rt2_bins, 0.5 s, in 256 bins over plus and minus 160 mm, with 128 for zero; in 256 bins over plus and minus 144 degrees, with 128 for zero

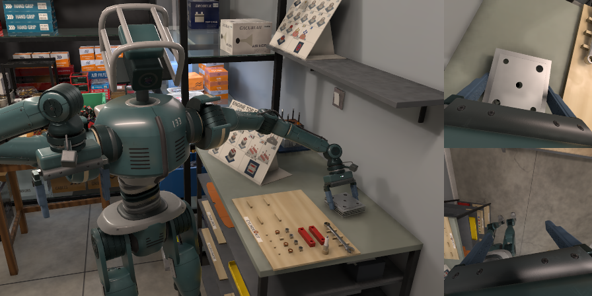R 360 -298 418, 0 0 -100, 0 -100 0, 110. L 254 721 22, 50 -9 -86, -19 -98 -1, 108. Base. Camera 1101 -457 842, -75 52 -40, 57 82 1

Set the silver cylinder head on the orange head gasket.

0 128 128 128 128 128 128 0 127 126 140 129 131 128 28 128 128 128
